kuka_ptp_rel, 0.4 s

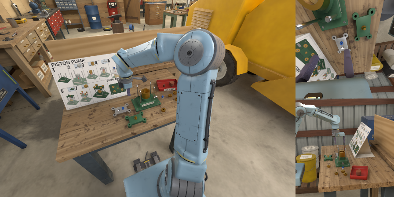R joints 33 23 56 104 -43 76 -81, 503 69 155, 0 -1 -100, -100 0 0, 70. Torso joints 381. Base. Camera 16 153 573, 67 -28 -69, -38 -92 0

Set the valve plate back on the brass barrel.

PTP_REL {A1 -10.01, A2 5.75, A3 -3.81, A4 4.59, A5 -2.94, A6 -10.01, A7 14.79}
